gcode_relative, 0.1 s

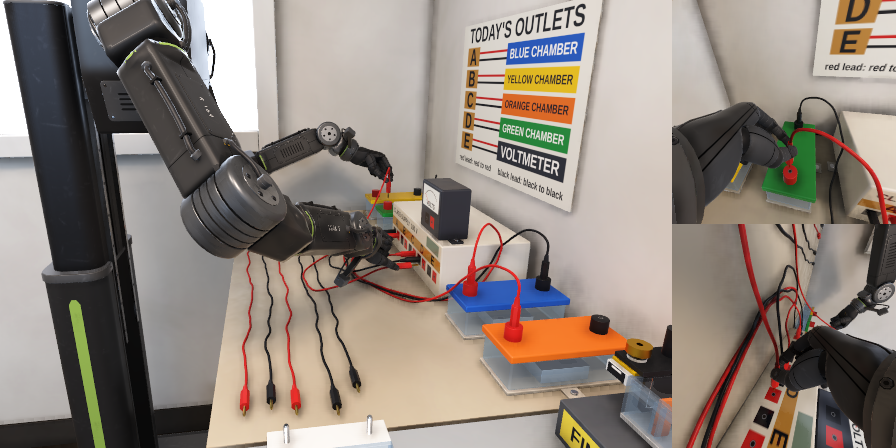R 490 -66 44, 81 13 -57, -15 99 0, 0, tips 17 35 103, 17 51 106, 6 37 53, -8 36 48, -18 35 43. L 565 292 145, 41 -52 -75, -85 -51 -11, 0, tips 16 -34 104, 14 -50 105, 5 -37 56, -8 -35 50, -18 -34 45. Base. Camera 234 -935 410, 15 94 -30, 99 -15 0

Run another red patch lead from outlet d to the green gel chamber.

T1 G91 G1 X2.4 Y-0.1 Z0.2
T2 G91 G1 X0.3 Y0.2 Z-1.9 A0.0 B0.0 C0.0 S0.6
